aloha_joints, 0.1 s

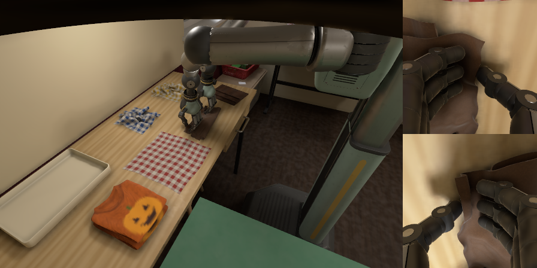R joints 91 8 -125 78 -55 4 -16, 569 -58 804, 6 -1 -100, -100 3 -6, 15, tips 0 -17 145, 23 16 147, 0 16 147, -23 16 147. L joints 88 16 -119 79 -59 0 -28, 574 104 803, 6 0 -100, 100 -4 6, 13, tips 0 16 145, 23 -15 147, 0 -15 147, -23 -15 147. Torso joints 765. Base. Camera 173 842 1446, 32 -70 -64, -91 -42 1
[1.531, 0.287, -2.072, 1.386, -1.033, -0.006, -0.487, 0.10, 0.000, 0.016, 0.145, 0.023, -0.015, 0.147, 0.000, -0.015, 0.147, -0.023, -0.015, 0.147, 1.588, 0.133, -2.188, 1.355, -0.962, 0.076, -0.275, 0.12, 0.000, -0.017, 0.145, 0.023, 0.016, 0.147, 0.000, 0.016, 0.147, -0.023, 0.016, 0.147, 0.765, 0.000, 0.000, 0.000]

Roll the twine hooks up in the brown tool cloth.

[1.528, 0.270, -2.073, 1.342, -1.031, 0.013, -0.508, 0.13, 0.000, 0.019, 0.145, 0.023, -0.017, 0.147, 0.000, -0.017, 0.147, -0.023, -0.017, 0.147, 1.585, 0.122, -2.191, 1.316, -0.962, 0.095, -0.296, 0.15, 0.000, -0.020, 0.145, 0.023, 0.019, 0.147, 0.000, 0.019, 0.147, -0.023, 0.018, 0.147, 0.765, 0.000, 0.000, 0.000]
